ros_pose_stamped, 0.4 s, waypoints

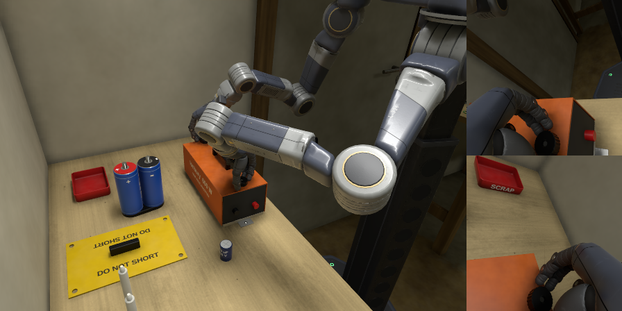R 500 -182 126, 0 1 -100, 90 -44 0, 35, tips 15 22 124, 24 71 125, 6 72 125, -10 40 66, -21 39 59. L 421 62 124, 0 0 -100, 60 80 0, 35, tips 15 -22 125, 23 -72 126, 7 -72 126, -10 -40 66, -22 -39 59. Base. Camera 563 734 611, -15 -85 -51, -99 16 3
right_pose: {position: {x: 0.4999, y: -0.1823, z: 0.1256}, orientation: {x: -0.849, y: -0.529, z: -0.003, w: 0.005}}
right_gripper: {position: 0.0352}
right_thumb: {thumb_x: 0.0152, thumb_y: 0.0215, thumb_z: 0.1242}
right_index: {index_x: 0.0236, index_y: 0.0714, index_z: 0.1254}
right_middle: {middle_x: 0.0063, middle_y: 0.0721, middle_z: 0.1255}
right_ring: {ring_x: -0.0098, ring_y: 0.0399, ring_z: 0.0658}
right_little: {little_x: -0.0213, little_y: 0.0394, little_z: 0.0589}
left_pose: {position: {x: 0.4208, y: 0.0622, z: 0.1240}, orientation: {x: 0.314, y: 0.950, z: 0.001, w: 0.000}}
left_gripper: {position: 0.0349}
left_thumb: {thumb_x: 0.0151, thumb_y: -0.0220, thumb_z: 0.1246}
left_index: {index_x: 0.0232, index_y: -0.0722, index_z: 0.1256}
left_middle: {middle_x: 0.0066, middle_y: -0.0715, middle_z: 0.1255}
left_ring: {ring_x: -0.0099, ring_y: -0.0403, ring_z: 0.0660}
left_little: {little_x: -0.0218, little_y: -0.0394, little_z: 0.0591}
base: {forward: 0.0000, left: 0.0000, turn_left: 0.000}

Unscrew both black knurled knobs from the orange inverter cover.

right_pose: {position: {x: 0.5000, y: -0.1830, z: 0.1253}, orientation: {x: -0.914, y: -0.405, z: -0.002, w: -0.001}}
right_gripper: {position: 0.0350}
right_thumb: {thumb_x: 0.0153, thumb_y: 0.0222, thumb_z: 0.1241}
right_index: {index_x: 0.0235, index_y: 0.0714, index_z: 0.1254}
right_middle: {middle_x: 0.0063, middle_y: 0.0722, middle_z: 0.1255}
right_ring: {ring_x: -0.0098, ring_y: 0.0400, ring_z: 0.0657}
right_little: {little_x: -0.0215, little_y: 0.0394, little_z: 0.0585}
left_pose: {position: {x: 0.4219, y: 0.0609, z: 0.1245}, orientation: {x: 0.440, y: 0.898, z: 0.002, w: -0.001}}
left_gripper: {position: 0.0348}
left_thumb: {thumb_x: 0.0150, thumb_y: -0.0218, thumb_z: 0.1242}
left_index: {index_x: 0.0241, index_y: -0.0722, index_z: 0.1256}
left_middle: {middle_x: 0.0066, middle_y: -0.0717, middle_z: 0.1256}
left_ring: {ring_x: -0.0100, ring_y: -0.0403, ring_z: 0.0659}
left_little: {little_x: -0.0216, little_y: -0.0397, little_z: 0.0591}
base: {forward: -0.0001, left: -0.0001, turn_left: 0.000}
